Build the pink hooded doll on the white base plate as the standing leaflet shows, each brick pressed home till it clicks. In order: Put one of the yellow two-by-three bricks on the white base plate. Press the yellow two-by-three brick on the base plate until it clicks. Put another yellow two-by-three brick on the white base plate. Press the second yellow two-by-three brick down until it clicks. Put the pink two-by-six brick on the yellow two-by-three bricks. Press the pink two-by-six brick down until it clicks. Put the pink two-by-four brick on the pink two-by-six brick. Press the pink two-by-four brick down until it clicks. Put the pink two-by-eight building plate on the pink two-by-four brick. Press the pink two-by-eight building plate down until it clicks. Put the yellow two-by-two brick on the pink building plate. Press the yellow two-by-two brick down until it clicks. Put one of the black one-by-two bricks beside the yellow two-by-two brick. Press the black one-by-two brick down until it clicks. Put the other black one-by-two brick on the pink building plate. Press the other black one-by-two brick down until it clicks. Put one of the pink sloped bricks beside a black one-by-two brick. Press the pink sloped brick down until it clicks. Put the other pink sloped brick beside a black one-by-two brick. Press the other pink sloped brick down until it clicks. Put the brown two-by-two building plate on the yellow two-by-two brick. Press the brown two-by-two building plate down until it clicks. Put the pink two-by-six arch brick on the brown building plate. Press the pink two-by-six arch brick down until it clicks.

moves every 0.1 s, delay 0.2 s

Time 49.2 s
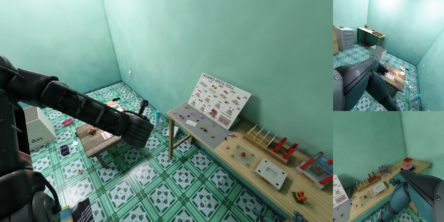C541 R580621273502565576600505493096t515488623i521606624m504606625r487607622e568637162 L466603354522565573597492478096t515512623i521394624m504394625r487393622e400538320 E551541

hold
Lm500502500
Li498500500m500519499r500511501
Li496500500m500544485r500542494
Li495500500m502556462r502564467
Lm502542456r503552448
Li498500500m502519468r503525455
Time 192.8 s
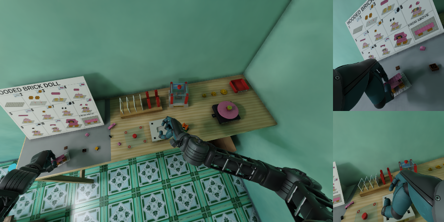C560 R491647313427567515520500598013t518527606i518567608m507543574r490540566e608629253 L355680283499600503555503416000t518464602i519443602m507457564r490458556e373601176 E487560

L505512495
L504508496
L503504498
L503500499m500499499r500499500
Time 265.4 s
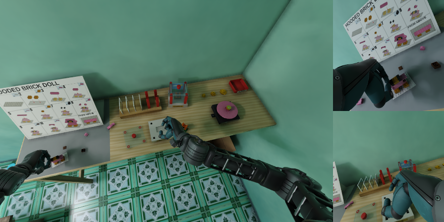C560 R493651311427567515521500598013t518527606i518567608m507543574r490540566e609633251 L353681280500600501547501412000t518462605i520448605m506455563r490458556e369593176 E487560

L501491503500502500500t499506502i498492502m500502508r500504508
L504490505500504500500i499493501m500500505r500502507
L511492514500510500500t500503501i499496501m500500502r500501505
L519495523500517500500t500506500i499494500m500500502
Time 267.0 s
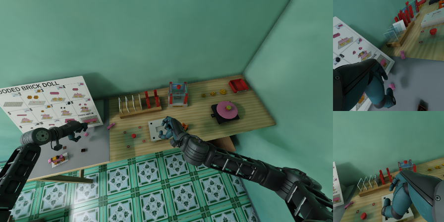C560 R491647313427567515520500598013t518527606i518567608m507543574r490540566e607629254 L381680319500600499460499408015t517474607i517432608m506457574r490460566e381614212 E487560

hold
hold
hold
hold
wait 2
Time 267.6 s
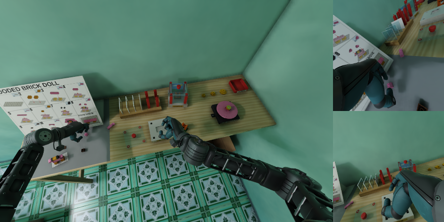C560 R491647313427567515520500598013t518527606i518567608m507543574r490540566e607629254 L381682319500600499461499408015t517474607i517432608m506457574r490460566e382614212 E487560

L499503502501500500500
L499505503
L499508504
L499509504
L500510502
L500509501
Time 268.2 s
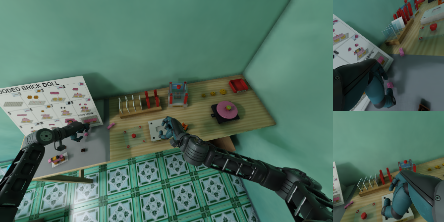C560 R491647313427567515520500598013t518527606i518567608m507543574r490540566e607629254 L380684320500600500461500408015t517474607i517432608m506457574r490460566e383616214 E487560

L500507500
L501505500
hold
hold
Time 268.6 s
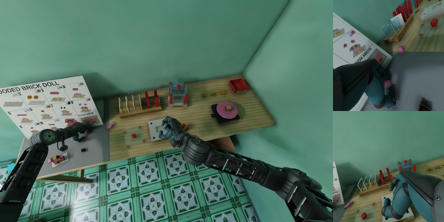C560 R491647313427567515520500598013t518527606i518567608m507543574r490540566e607629254 L380688320500600500461500408015t517474607i517432608m506457574r490460566e385617215 E487560

Lt500495500i500504501
hold
Li500505501
Lt500498500i500505500
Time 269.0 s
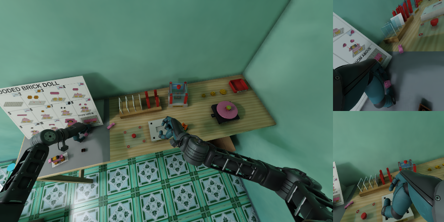C560 R491647313427567515520500598013t518527606i518567608m507543574r490540566e608629254 L381688321500600500461500408010t517471607i517434608m506457574r490460566e385617215 E487560

Lt500499500i501505500
Lt500499500i501505500
Lt500498500i500505500
Lt500497500i500505500
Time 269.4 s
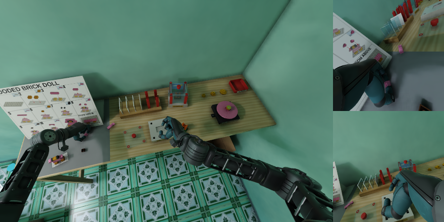C560 R491647313427567515520500598013t518527606i518567608m507543574r490540566e607629254 L381688321500600500461500408006t517469607i518439608m506457574r490460566e385617215 E487560

Lt500499499i500501499
L499502498t501497498i501503498m500500498r500499498
Lt501496497i501505497m500500497r500500497
Lm500500497
Lt500496498i501506498m500500497r500500497
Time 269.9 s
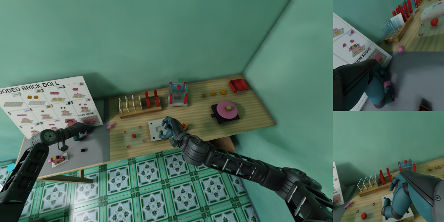C560 R491647313427567515520500598013t518527606i518567608m507543574r490540566e607629254 L381688320500600500461500408004t518467606i518440607m506457573r490459564e385617215 E487560

Lm500500497r500500497
Lm500500497
L500501499m500500497r500499497
L500494499
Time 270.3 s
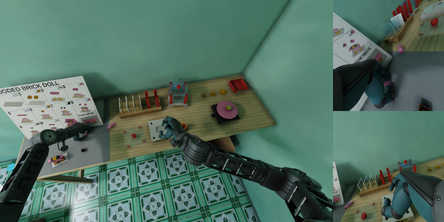C560 R491647313427567515520500598013t518527606i518567608m507543574r490540566e608629254 L381688320500600500461500408004t518467606i518440608m506457569r490460561e385617215 E487560

L499487498500499501500m500500497r500499497
L494480492501493501500
L489477483501486500500t500496498i501506497m500500497r500499498
L484478472500479500500
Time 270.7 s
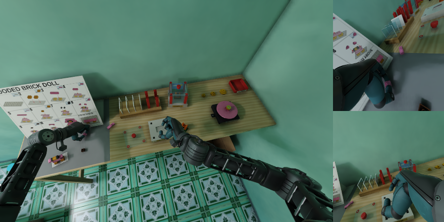C560 R491647313427567515520500598013t518527606i518567608m507543574r490540566e607629254 L380683319499600500465500406004t518467606i518440608m506457566r490459557e382615211 E487560

L481480466500474500500
L480483465500472500500m500499499r500499499
L479485466501472499500
L479486466501472499500
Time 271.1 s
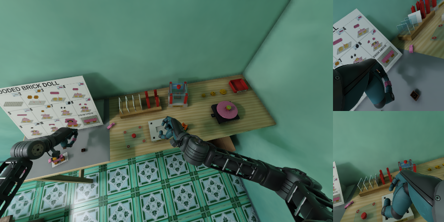C560 R491647313427567515520500598013t518527606i518567608m507543574r490540566e608629254 L372674305498600500500500400004t518467606i518440608m506456564r490457556e373605194 E487560

L480489466500472500500
L483496470500475500500
L486504476501480500500
L492511485501488500500
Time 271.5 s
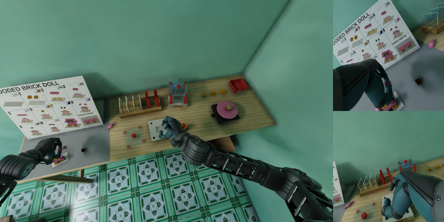C560 R491647313427567515520500598013t518527606i518567608m507543574r490540566e608629254 L364670291498600501538502408004t518467606i518440608m506456563r490457556e369594181 E487560

L497514494500495500500
L499510499
hold
hold
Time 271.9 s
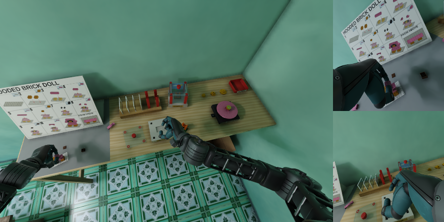C560 R491647313427567515520500598013t518527606i518567608m507543574r490540566e608629254 L361674287498600502548502412004t518467606i518440608m506456563r490457556e370595179 E487560

L500500500
hold
hold
L501500500
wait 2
